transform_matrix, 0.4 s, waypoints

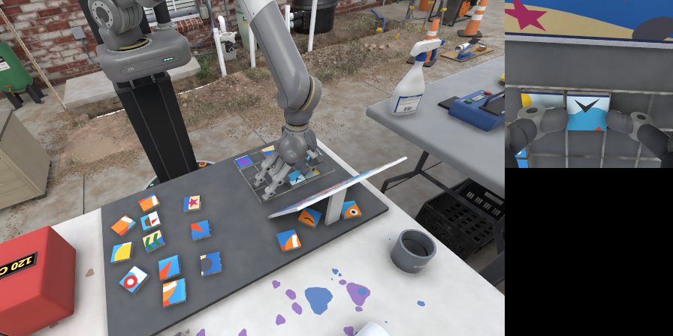R 641 273 28, 0 0 -100, -5 -100 0, 39, tips 0 -34 158, 30 119 162, 0 28 161, -30 115 164. Base. Camera 1075 -62 590, -66 30 -69, 48 87 -8
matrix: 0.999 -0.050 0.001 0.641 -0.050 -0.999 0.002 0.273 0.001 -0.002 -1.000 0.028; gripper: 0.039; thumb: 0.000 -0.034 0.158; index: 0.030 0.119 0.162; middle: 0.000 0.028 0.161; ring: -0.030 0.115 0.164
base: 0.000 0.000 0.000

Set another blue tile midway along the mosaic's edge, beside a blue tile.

gripper: 0.043; thumb: 0.000 -0.037 0.158; middle: 0.000 0.031 0.161
